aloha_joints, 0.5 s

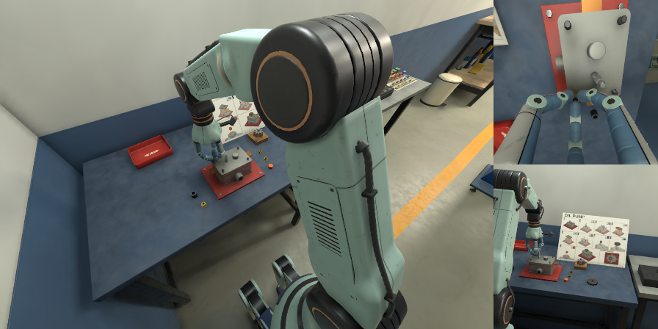R joints -4 15 91 -3 65 -139, 474 28 94, -4 -4 -100, -82 57 1, 7, tips 0 -12 146, 9 6 146, -10 5 145. Torso joints 157. Camera 47 168 554, 55 -36 -76, -55 -84 0
[-0.078, 0.264, 1.593, -0.053, 1.135, -2.431, 0.05, 0.000, -0.012, 0.146, 0.009, 0.006, 0.146, -0.010, 0.005, 0.145, 0.157]

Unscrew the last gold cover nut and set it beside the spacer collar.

[-0.077, 0.262, 1.593, -0.053, 1.136, -2.434, 0.00, 0.000, -0.006, 0.142, 0.003, 0.000, 0.141, -0.002, 0.002, 0.141, 0.157]
